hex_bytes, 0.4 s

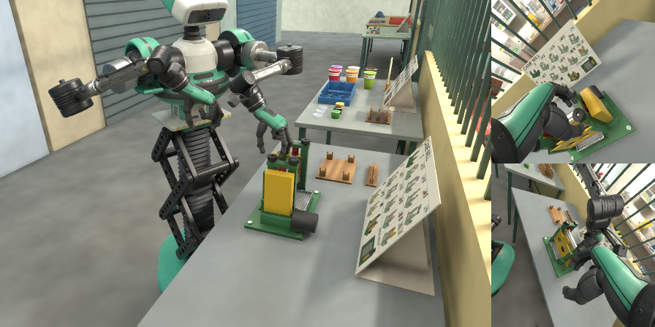R -126 373 1001, -1 100 1, 95 1 32, 42, tips 15 18 124, 24 76 126, 6 76 125, -10 41 66, -21 39 59. L 79 462 1016, 0 100 0, -92 0 39, 44, tips 15 -16 125, 24 -75 125, 7 -76 125, -10 -40 66, -21 -38 59. Base. Camera 706, 0 44 90, 100 1 0

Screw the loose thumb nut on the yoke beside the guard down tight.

8008008008008008008E68008008008008008008008008008008008008008008007CF7FD87F8118053DF9017FF8058008008088008008098018017F97FD7FD7F17FF800800800
